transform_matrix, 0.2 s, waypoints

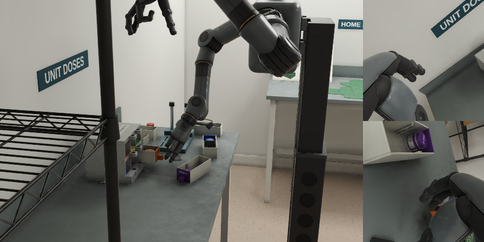R 419 75 46, 51 2 -86, -2 100 1, 72, tips 17 3 124, 28 91 125, 6 91 124, -13 40 67. L 375 488 589, 0 0 -100, -100 0 0, 96, tips 17 13 122, 29 -106 123, 6 -107 125, -13 -40 67. Base. Camera 8 1807 771, 20 -93 -31, -98 -21 0
right matrix: -0.858 -0.023 0.513 0.419 -0.012 1.000 0.024 0.075 -0.513 0.014 -0.858 0.046; gripper: 0.072; thumb: 0.017 0.003 0.124; index: 0.028 0.091 0.125; middle: 0.006 0.091 0.124; ring: -0.013 0.040 0.067
left matrix: 0.000 -1.000 0.000 0.375 -1.000 0.000 0.000 0.488 0.000 0.000 -1.000 0.589; gripper: 0.096; thumb: 0.017 0.013 0.122; index: 0.029 -0.106 0.123; middle: 0.006 -0.107 0.125; ring: -0.013 -0.040 0.067
base: 0.000 0.000 0.000

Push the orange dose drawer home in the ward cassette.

right matrix: -0.859 -0.025 0.511 0.418 -0.015 1.000 0.024 0.074 -0.511 0.013 -0.859 0.042; index: 0.028 0.092 0.125; ring: -0.013 0.041 0.066
left matrix: -0.001 -1.000 0.001 0.375 -1.000 0.001 0.000 0.487 0.000 -0.001 -1.000 0.589
